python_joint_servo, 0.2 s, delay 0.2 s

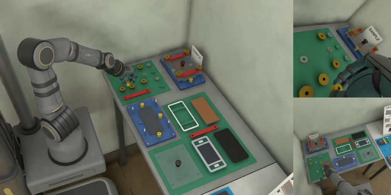R joints 57 -14 94 135 -10 11 37, 370 224 868, 0 0 -100, 97 26 0, 8, tips 12 28 104, 18 48 106, 3 49 105. Torso joints 475. Base. Camera 89 -765 1923, 23 62 -75, 94 -35 0
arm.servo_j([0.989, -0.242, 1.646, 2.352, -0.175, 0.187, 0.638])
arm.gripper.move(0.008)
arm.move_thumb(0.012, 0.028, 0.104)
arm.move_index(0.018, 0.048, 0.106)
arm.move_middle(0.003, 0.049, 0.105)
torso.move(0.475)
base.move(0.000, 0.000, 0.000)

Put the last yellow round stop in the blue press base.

arm.servo_j([0.859, -0.339, 1.497, 2.396, -0.190, 0.254, 0.851])
arm.gripper.move(0.000)
arm.move_thumb(0.014, 0.036, 0.102)
arm.move_index(0.017, 0.042, 0.103)
arm.move_middle(0.003, 0.046, 0.104)
